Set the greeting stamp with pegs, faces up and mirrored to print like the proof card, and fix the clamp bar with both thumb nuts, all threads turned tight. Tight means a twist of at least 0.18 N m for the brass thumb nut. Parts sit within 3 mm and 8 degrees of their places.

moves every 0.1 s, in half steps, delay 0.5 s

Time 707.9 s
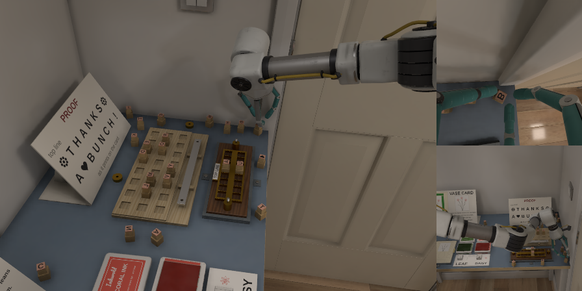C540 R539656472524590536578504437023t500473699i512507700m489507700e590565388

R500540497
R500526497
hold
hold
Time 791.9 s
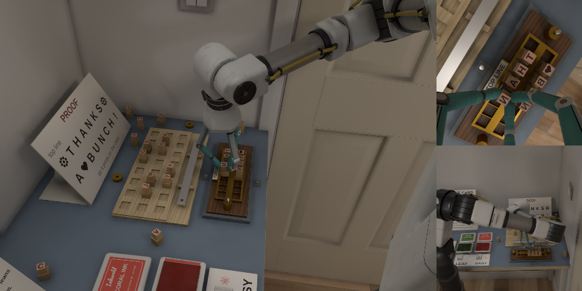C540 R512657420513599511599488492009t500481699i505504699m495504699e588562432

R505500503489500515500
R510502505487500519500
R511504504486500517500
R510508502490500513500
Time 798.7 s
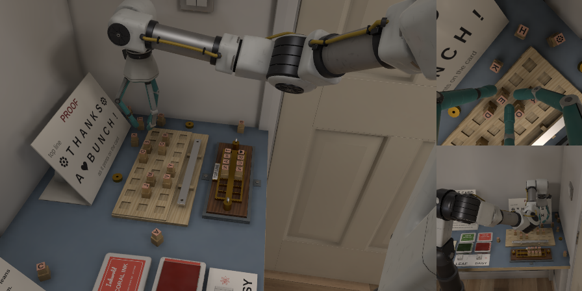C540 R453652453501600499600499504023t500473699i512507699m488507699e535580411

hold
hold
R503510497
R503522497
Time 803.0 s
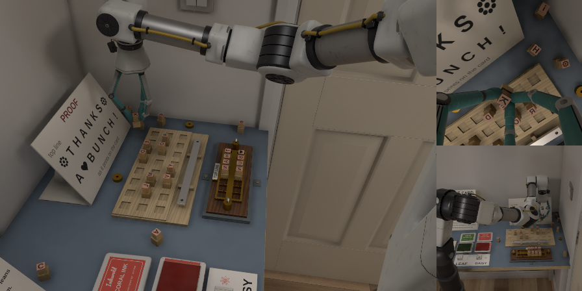C540 R454644453500600501589499545009t500481700i505504699m495504699e538577415

R541498468496380495500
R541496468496380495500
R542496469495378494500
R542496469495378494500
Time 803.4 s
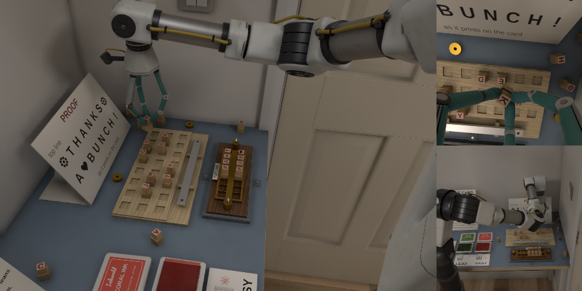C540 R460643448502600501544498590009t500481700i505504699m495504699e545577419

R541498468495378494500e539476522
R541498468495380494500e539474522
R542496467494380492500
R544496468494380492500
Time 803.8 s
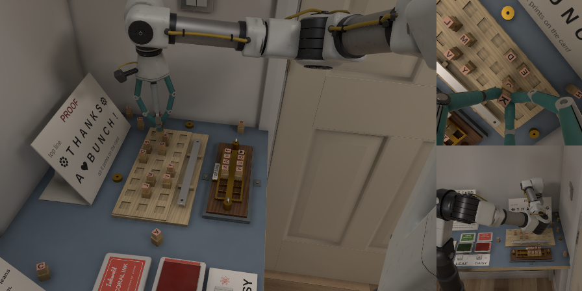C540 R468643443504600502472499596009t500481700i505504699m495504699e554575423

R541496468494380492500
R541498468492380494500
R541498468491380492500
R542498469491378492500
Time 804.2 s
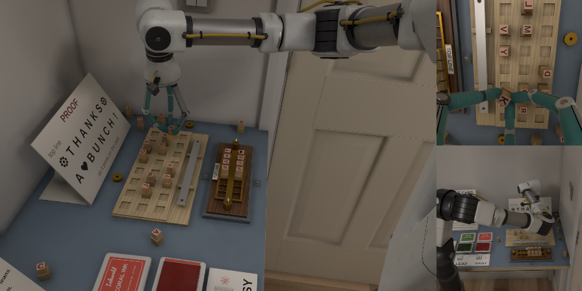C540 R475643438506600503415503552009t500481700i505504699m495504699e562571427

R542498467491378492500
R542496467491380492500
R544496468491380492500e532472513
R542496469489380491500
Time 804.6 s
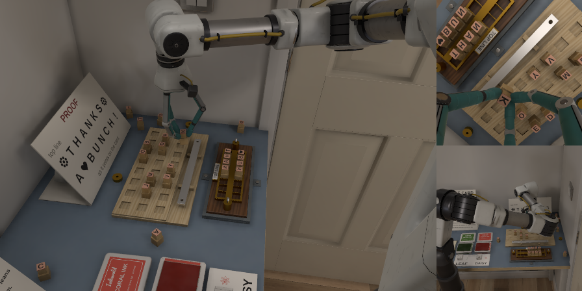C540 R482643433507600504402508481009t500481700i505504699m495504699e568568429

R542498469489380491500
R541498468489380491500
R542498467489380491500
R542498467488380492500
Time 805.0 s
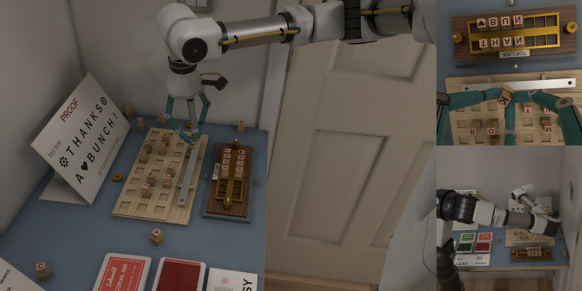C540 R490643427508600505441509420009t500481700i505504699m495504699e574564431

R542498469487380490500
R542498469487380490500
R542502469487380490500
R541510468487382490500
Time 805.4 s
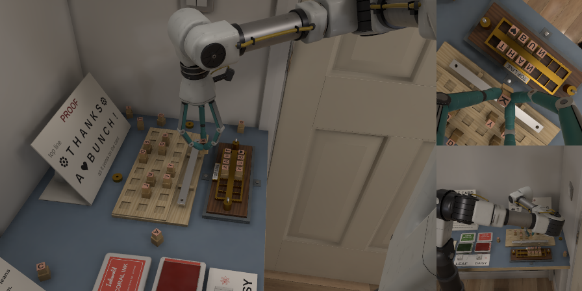C540 R497643422510599506510505401009t500481700i505504699m495504699e579560433

R535532473488400492500
R526550478492422494500e512502498
R517560486495454497500
R506554492
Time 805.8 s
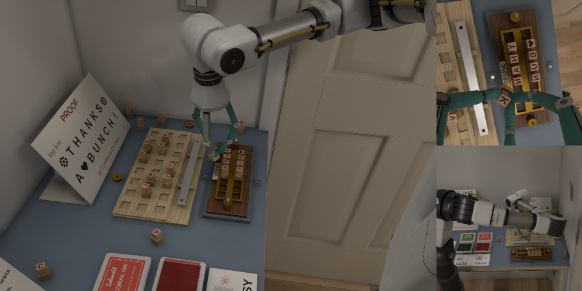C540 R506644417511599506580495440009t500481700i505504699m495504699e585556434

R502536496
hold
hold
hold
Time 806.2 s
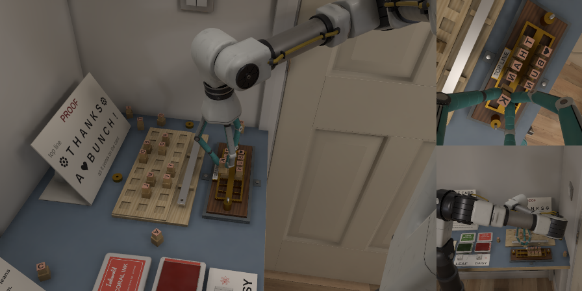C540 R511651413512599506599489488009t500481700i505504699m495504699e587557434

hold
hold
hold
R502498499
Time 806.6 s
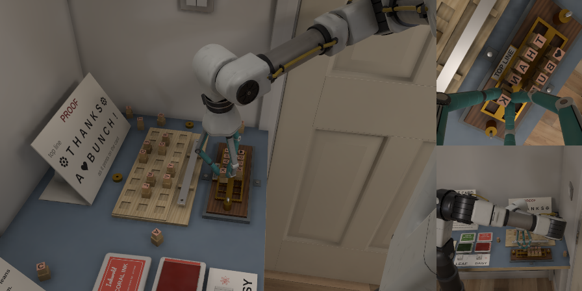C540 R511656413512599506599489490009t500481700i505504699m495504699e586558433

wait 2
R500502503502498499500
R500506506503498497500
R500508506
R501506502
R502504499
R502502496
R499500496498500501500
R498500494497500503500
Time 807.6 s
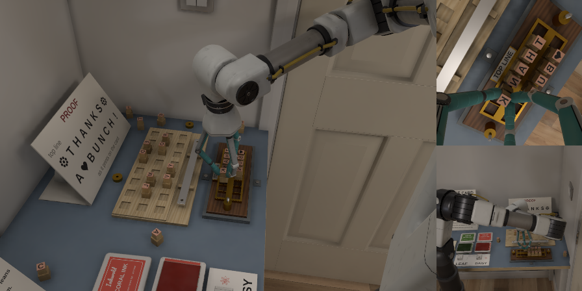C540 R511657414513599507599488491009t500481700i505504699m495504699e586559433

R502500499494500508500
R507502502489500515500
R510502505486500520500t500501500i501498501m500499500
R510504505486500520500t500502499i501497501m500498500
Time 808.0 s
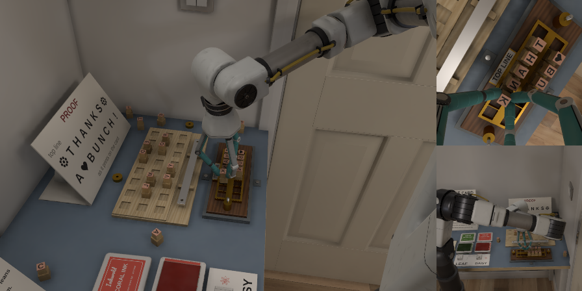C540 R511658414513599507599488491009t500481700i505504699m495504699e586559433

R508506504490500513500t500504499i501496502m500497500
R504508502t500506498i500494501m500495500
Rt500508498i500493500m501494500
Rt500510497i500491498m502493499
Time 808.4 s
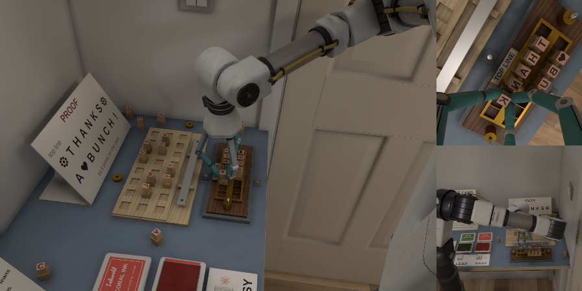C540 R511659414509600504599491491009t500481700i505504699m495504699e589558433

hold
hold
Rt500488500i507504501m493504500
Rt500486500i510506501m489506500
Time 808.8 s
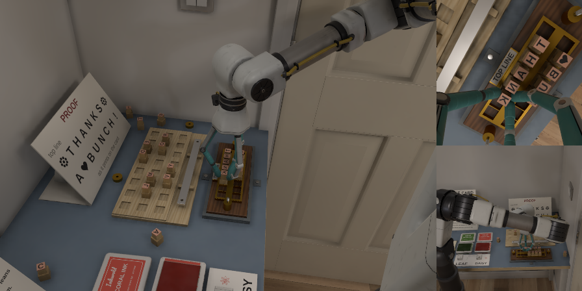C540 R512660415500600497600500491011t500480700i506505701m494504700e596555433

Rt500486500i513508501m488507500
Rt500497500i513508502m494503501
Rt500505500i513506503m503498500
Ri502500502m506497500
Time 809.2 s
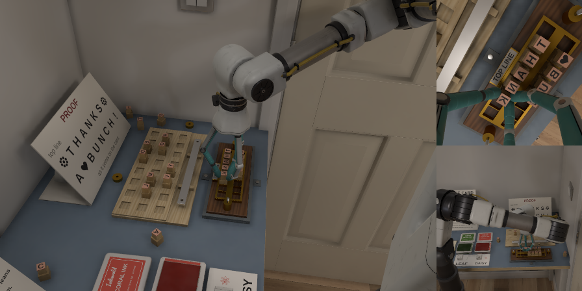C540 R512660415500600497600500491010t500480700i506504700m494504700e596555433

Rt500505500i492494499
Rt500502500i487492498m503499500
Ri492495498
Ri498499499
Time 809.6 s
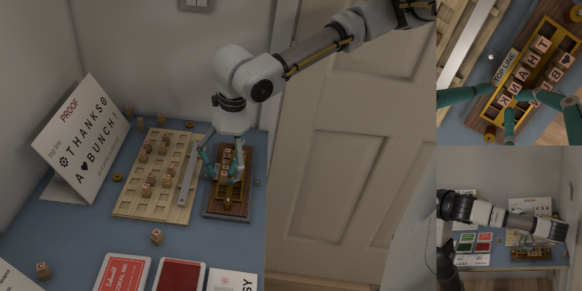C540 R511660415500600497600500491035t500466700i515510700m483510700e595555433

Ri501500498m500500499
Ri502501499
hold
Rm499500500
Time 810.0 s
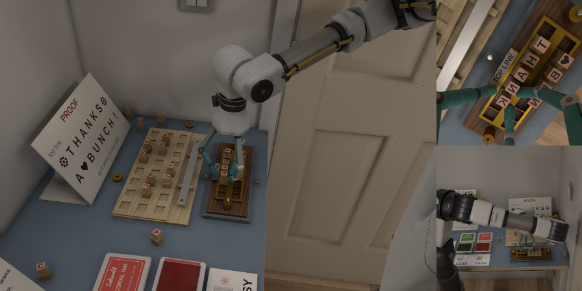C540 R512661415500600497600500491024t500473700i513508701m489507700e596555433

R500488497
R500468497
R489446491500504500500
R465434472497512500500
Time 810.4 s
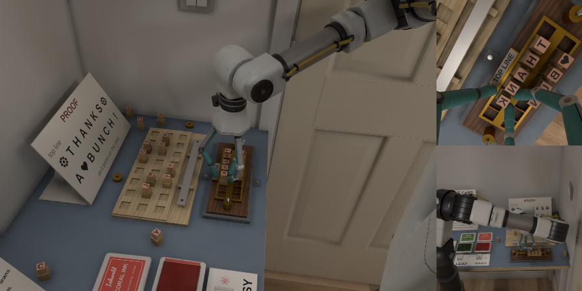C540 R512661415500600497600500491022t500473700i511506699m489507700e596555433

R435442451496522498500
R405464431495532497500
R386484418493538495500
R378494415493540495500
